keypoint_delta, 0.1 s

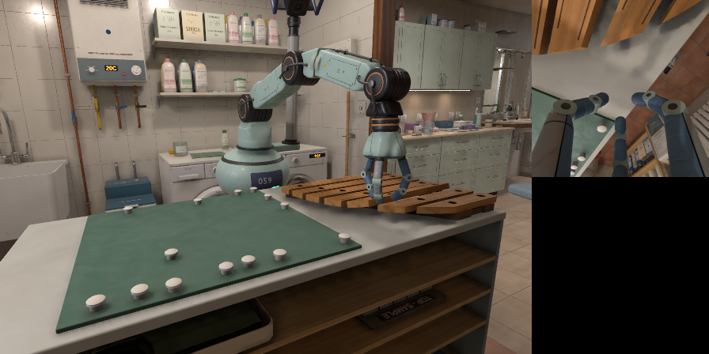R 270 203 689, 0 100 -4, 44 -4 -90, 38, tips 0 -28 147, 24 14 146, -23 13 146. Base. Camera 294, -1 21 98, 100 3 0

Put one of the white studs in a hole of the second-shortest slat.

R458502473498501501502499493t500500499i500500500m500500500 B500500500
